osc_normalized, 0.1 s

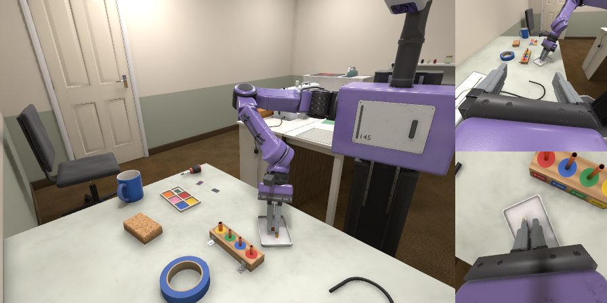R 511 -191 23, 43 20 -88, 43 -90 1, 9. L 585 176 216, 0 -97 -23, -97 6 -23, 94. Camera 1020 73 492, -71 -59 -38, -63 78 -4

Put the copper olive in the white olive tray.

[0.001, 0.000, -0.003, 0.000, 0.000, 0.000, 0.86, 0.000, 0.000, 0.000, 0.000, 0.000, 0.000, -1.00]
